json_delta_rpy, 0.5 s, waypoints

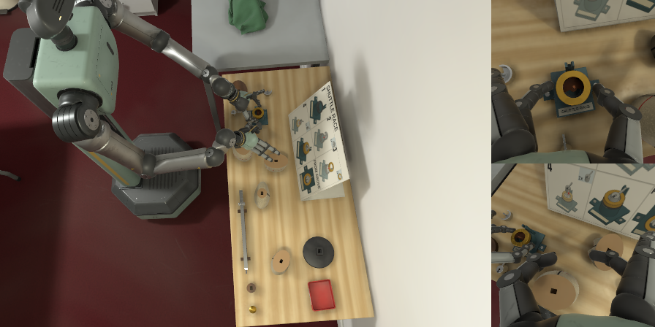R 658 -135 150, 61 32 -73, 47 -88 1, 46, tips 0 -33 129, 23 100 131, 0 31 130, -23 100 131. L 642 38 54, 62 -14 -77, -22 -98 0, 62, tips 0 41 145, 23 -103 129, 0 -39 147, -23 -103 129. Base. Camera 612 -772 1548, -2 35 -94, 100 -4 -4

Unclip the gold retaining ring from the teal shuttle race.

{"right": {"position": {"x": -0.4, "y": -0.1, "z": -0.1}, "rotation": {"roll": 0.0, "pitch": -0.6, "yaw": -0.3}, "grip": 0.37, "thumb": {"thumb_x": 0.0, "thumb_y": -0.3, "thumb_z": 0.1}, "index": {"index_x": 0.0, "index_y": 2.6, "index_z": -2.6}, "middle": {"middle_x": 0.0, "middle_y": -0.3, "middle_z": -0.1}, "ring": {"ring_x": 0.0, "ring_y": 2.6, "ring_z": -2.6}}, "left": {"position": {"x": 0.0, "y": 0.0, "z": -2.0}, "rotation": {"roll": -0.2, "pitch": -0.2, "yaw": -0.6}, "grip": 0.40, "thumb": {"thumb_x": 0.0, "thumb_y": -6.7, "thumb_z": 0.0}, "index": {"index_x": 0.0, "index_y": -0.5, "index_z": -0.7}, "middle": {"middle_x": 0.0, "middle_y": 6.9, "middle_z": 0.0}, "ring": {"ring_x": 0.0, "ring_y": -0.5, "ring_z": -0.7}}}
